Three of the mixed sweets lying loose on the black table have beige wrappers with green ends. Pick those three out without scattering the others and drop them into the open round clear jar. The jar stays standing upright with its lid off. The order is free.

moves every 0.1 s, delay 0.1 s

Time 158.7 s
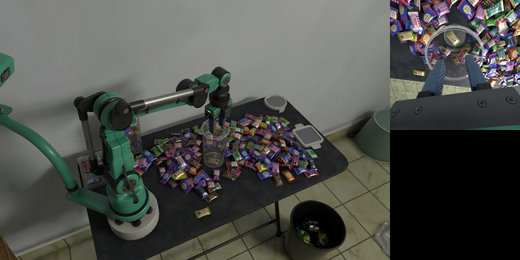C546 R517656404500600500570500571030

R495490471499487502500
R494496466499483502500
R494501466499481502500
R494507469500481502500
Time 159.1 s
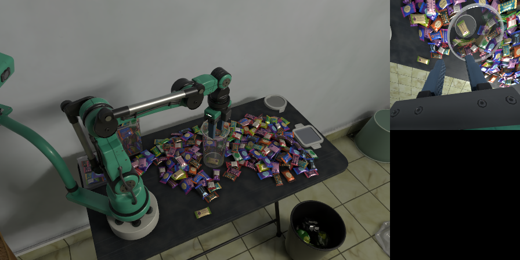C546 R515651394498600499558502582030

R495512471500481503500
R495517473500480503500
R495519474500480503500
R495522475500480502500
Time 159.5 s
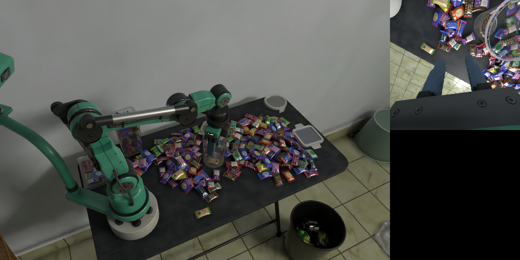C546 R513655381495600499533503594030

R496523477500480502500
R496525478500480503500
R496525480500480503500
R496525481501481503500
